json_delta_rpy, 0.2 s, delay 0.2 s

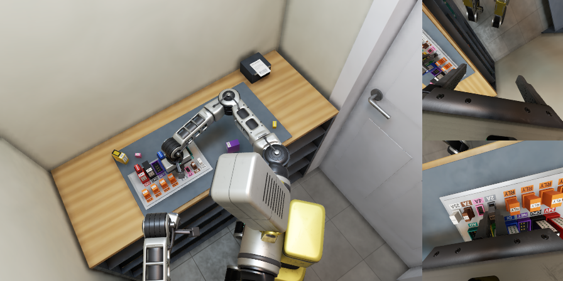R 429 -204 76, 0 0 -100, 69 72 0, 12. L 318 126 328, 0 0 -100, 0 100 0, 110. Base. Camera 97 259 1301, 17 -45 -88, -97 -24 -6

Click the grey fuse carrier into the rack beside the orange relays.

{"right": {"position": {"x": -0.1, "y": 0.6, "z": -1.2}, "grip": 0.00}}
